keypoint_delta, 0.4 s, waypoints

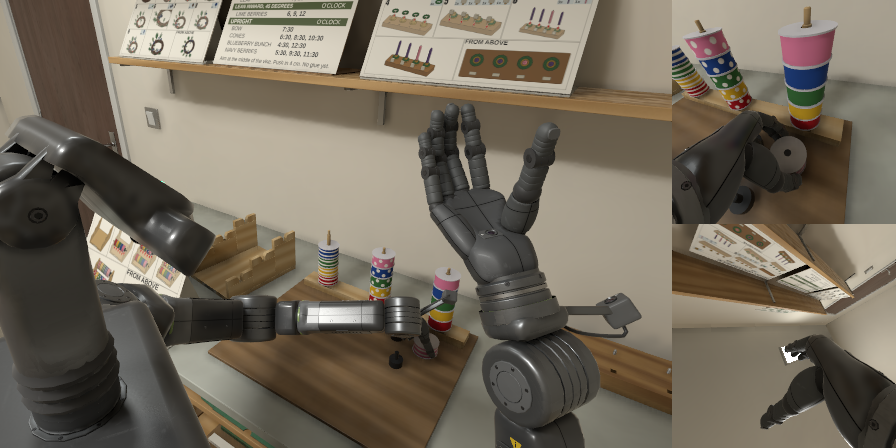R 148 72 362, -10 -99 2, -27 5 96, 96, tips 15 -12 123, 21 106 124, 4 106 125, -13 107 122, -28 104 102. L 226 655 730, 46 88 7, 16 -1 -99, 58, tips 15 -9 125, 24 -82 126, 6 -82 126, -10 -40 66, -22 -39 59. Base. Camera 692, 1 43 90, 100 -2 0

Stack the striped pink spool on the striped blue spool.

R500500500500500499500500499t500500500i500500500r500500500l500500500 L500504500496500521502499481t501472496i498516498m500516496r500500497l501500498
